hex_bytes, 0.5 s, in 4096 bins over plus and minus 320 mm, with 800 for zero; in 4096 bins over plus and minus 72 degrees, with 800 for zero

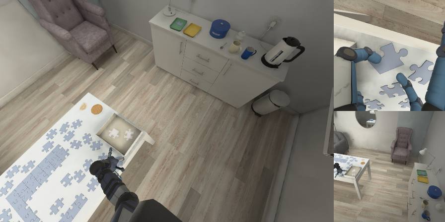R -375 909 -61, -3 100 2, -89 -2 -46, 48, tips 0 -32 133, 114 0 129, 0 32 132, -114 0 130. Base. Camera 926, 0 93 36, 100 0 0

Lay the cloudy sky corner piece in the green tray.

80280286C811822802B118008088018008008007FD7F4804800800800800800800
